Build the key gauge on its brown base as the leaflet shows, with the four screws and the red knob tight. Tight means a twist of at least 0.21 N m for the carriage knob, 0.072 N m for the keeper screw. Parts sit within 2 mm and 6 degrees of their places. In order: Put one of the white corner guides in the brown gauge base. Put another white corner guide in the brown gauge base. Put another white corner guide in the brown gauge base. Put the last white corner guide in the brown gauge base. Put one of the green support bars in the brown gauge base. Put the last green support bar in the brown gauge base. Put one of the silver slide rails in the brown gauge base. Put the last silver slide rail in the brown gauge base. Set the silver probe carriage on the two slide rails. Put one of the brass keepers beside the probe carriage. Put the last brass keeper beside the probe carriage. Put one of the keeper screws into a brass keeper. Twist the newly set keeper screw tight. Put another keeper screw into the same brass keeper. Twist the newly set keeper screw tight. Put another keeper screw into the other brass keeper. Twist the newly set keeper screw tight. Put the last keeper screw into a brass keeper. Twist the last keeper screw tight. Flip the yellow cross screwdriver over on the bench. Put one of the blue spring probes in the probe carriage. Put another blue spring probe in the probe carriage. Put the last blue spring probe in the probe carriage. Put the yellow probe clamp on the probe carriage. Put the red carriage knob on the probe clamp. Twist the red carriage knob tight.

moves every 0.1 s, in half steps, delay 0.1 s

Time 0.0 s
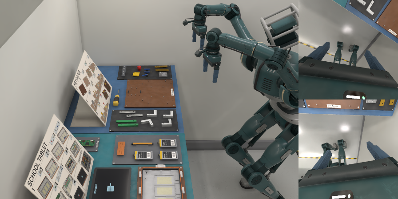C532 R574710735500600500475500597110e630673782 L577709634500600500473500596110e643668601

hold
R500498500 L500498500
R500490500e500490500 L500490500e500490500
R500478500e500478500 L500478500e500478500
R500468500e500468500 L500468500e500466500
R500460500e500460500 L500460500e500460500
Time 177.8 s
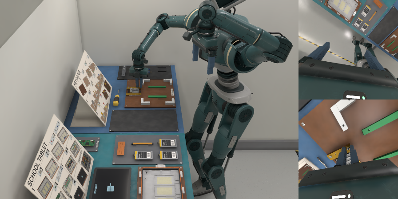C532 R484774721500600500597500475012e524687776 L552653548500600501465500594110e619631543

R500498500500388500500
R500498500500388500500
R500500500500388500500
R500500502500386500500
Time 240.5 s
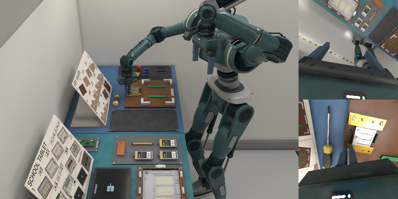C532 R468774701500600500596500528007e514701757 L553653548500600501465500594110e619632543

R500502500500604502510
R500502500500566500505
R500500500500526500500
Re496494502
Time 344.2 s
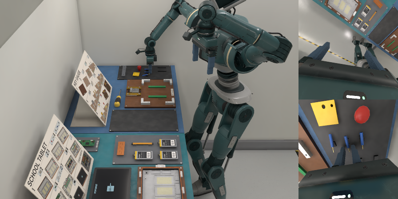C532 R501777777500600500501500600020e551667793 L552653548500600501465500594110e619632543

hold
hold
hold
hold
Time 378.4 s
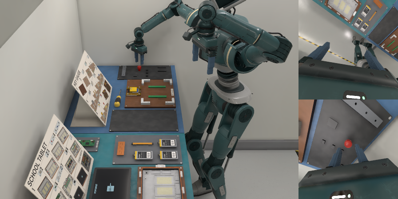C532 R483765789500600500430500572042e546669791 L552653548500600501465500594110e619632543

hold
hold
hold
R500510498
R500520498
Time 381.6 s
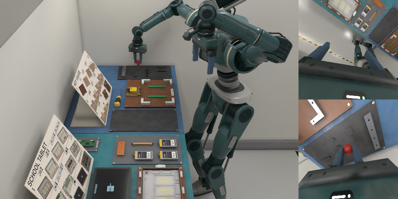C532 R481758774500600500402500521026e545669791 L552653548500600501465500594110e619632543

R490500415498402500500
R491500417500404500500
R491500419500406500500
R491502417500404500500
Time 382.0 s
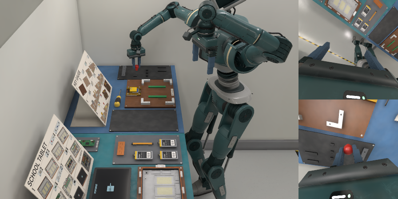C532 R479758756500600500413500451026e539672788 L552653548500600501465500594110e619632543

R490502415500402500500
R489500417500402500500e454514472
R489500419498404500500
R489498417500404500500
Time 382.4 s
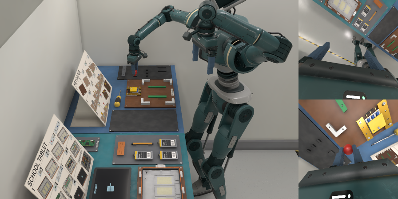C532 R477758738500600500466500406026e530676783 L552653548500600501465500594110e619632543

R491500417500402500500
R491500421500404500500
R492506429500410500500
R494516449498438500500
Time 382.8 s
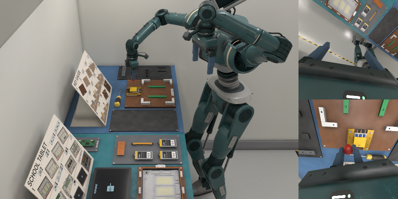C532 R475758721500600500536500407026e521680775 L552653548500600501465500594110e619632543

R497526468498468500500
R499526486500490500500
R501520494
hold
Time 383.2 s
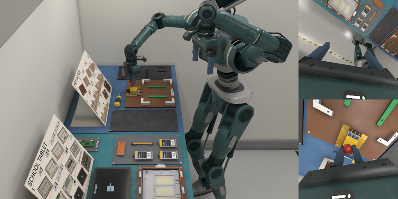C532 R474762713500600500562500422026e516683770 L552653548500600501465500594110e619632543

R500504502
hold
hold
hold
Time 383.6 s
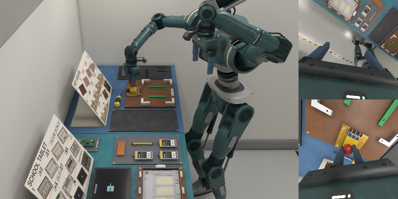C532 R474764713500600500562500422026e516684770 L552653548500600501465500594110e619632543

R496502496
R493504493
R491506493
R490506495
R494506495
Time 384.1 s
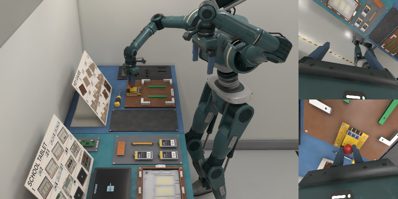C532 R473764712500600500562500421026e515684768 L552653548500600501465500594110e619632543

R498508498
R500508500
R500508500
hold
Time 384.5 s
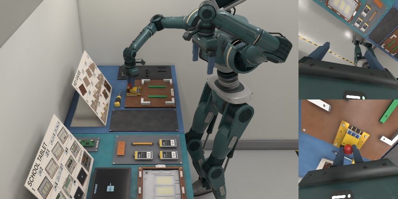C532 R472766711500600500562500422026e515685767 L552653548500600501465500594110e619632543

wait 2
R498504500
R498502500500506500500
R498502500502544500500e496494498
R498502500502586500500
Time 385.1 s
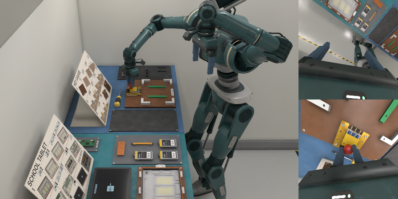C532 R472766711500600500561500421026e515685767 L553653548500600501465500594110e619632543

R500502500502608500500
R500502500500614500500
R500502500500614500500
R500502500500612500500
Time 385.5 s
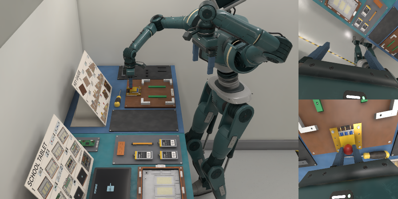C532 R472766711500600500495500400026e515686767 L552653548500600501465500594110e619632543

R500502500500612500500e498500498
R500502500500612500500
R500502500500612500500
R500502500500614500500
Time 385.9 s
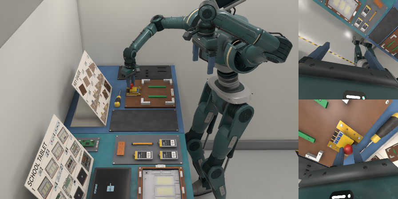C532 R472766712500600500424500435026e515686768 L552653548500600501465500594110e619632543

R500502500500614500500
R498502500500612498500
R498502500500612500500
R500502500500612500500e500500500
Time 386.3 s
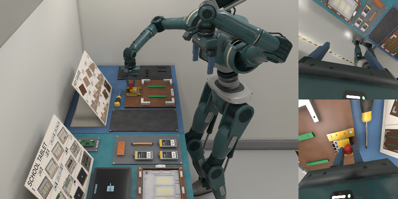C532 R472766712500600500401500512026e516688768 L553653548500600501465500594110e619632543

R500502500500610500500
R500502500500612500500
R500502500500614500500
R500502500500612500500
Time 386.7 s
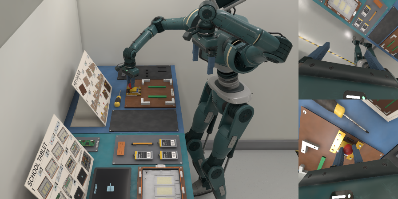C532 R472766712500600500441500580026e516689768 L552653548500600501465500594110e619632543

R500502500500612500500
R498502500500612500500e500500500
R498502500500614500500
R500502500500612500500
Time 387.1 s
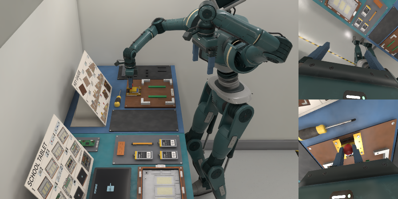C532 R472766711500600500518500598026e516690768 L553653548500600501465500594110e619632543

R500502500500612500500
R500502500500612500500
R500502500500614500500
R500502500500610500500e502504500
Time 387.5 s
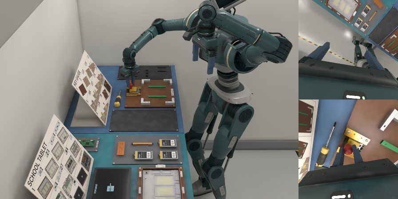C532 R472766711500600500584500554026e517692768 L552653548500600501465499594110e619632543

R502502500502610500500
R502502500502604500510
R502502500500568500509
R500500500500526500500
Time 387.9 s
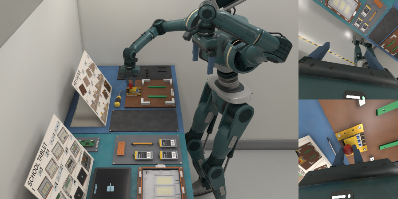C532 R472766711500600500597500478031e518693768 L552653548500600501465500594110e619632543

hold
hold
hold
R498500500500454500500
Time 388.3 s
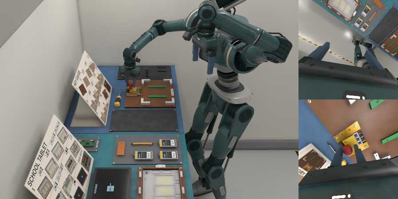C532 R472767712501600500594500467035e518693768 L552653548500600501465500594110e619632543

R498500500500408500500e496490500
R500500500500388500500
R500500500500386500500
R502500500498386500500
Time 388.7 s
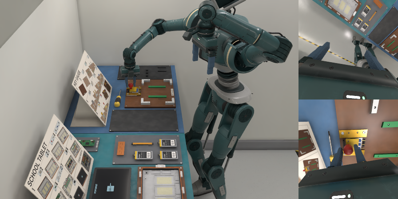C532 R472767712500600500596500529035e517692768 L552653548500600501465500594110e619632543

R500500500498388500500
R500500500500388500500e496492500
R500500500500388500500
R500498500500386500500
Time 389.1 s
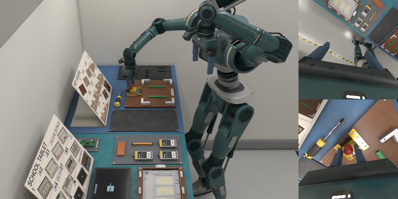C532 R472767711500600500544500590035e517691768 L552653548500600501465500594110e619632543

R500500500500386500500
R498500500500386500500
R498500500500386500500e494490497
R500500500500386500500
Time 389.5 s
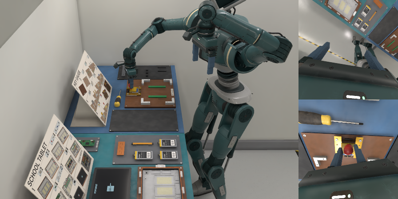C532 R472766711500600500463500593035e516690768 L552653548500600501465500594110e619632543

R500500500500388500500
R502500500500386498500
R500500500500386500500
R500500500500386500500
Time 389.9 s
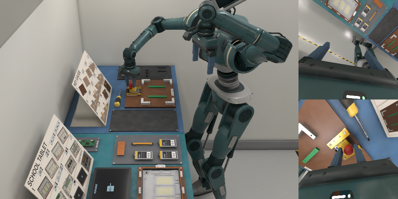C532 R472766711500600500407500536035e516688767 L552653548500600501465500594110e619632543

R500500500500386500500e496490500
R500500500500386500500
R500500500500388500500
R500500500500388500500
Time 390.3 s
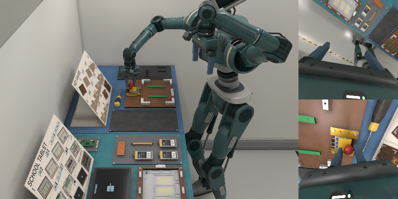C532 R472766711500600500411500455035e515687767 L552653548500600501465500594110e619632543

R500500500500386500500
R500500502500386500500
R500500500500386500500e496488500
R500500500500386500500
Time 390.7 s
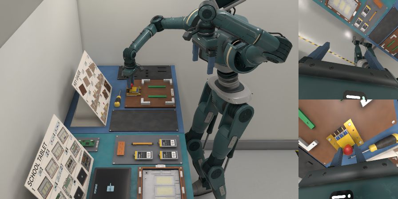C532 R472767712500600500473500404035e515687767 L552653548500600501465500594110e619632543

R500500500500388500500
R500500500500388500500
R500500500500394500500
R500500500500432500500
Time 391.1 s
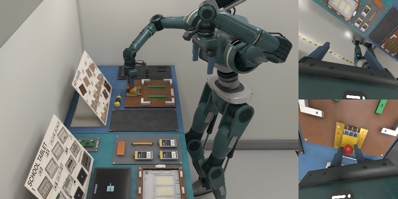C532 R472766711500600500552500414035e514685767 L552653548500600501465500594110e619632543

hold
hold
R500500500500500500465
hold
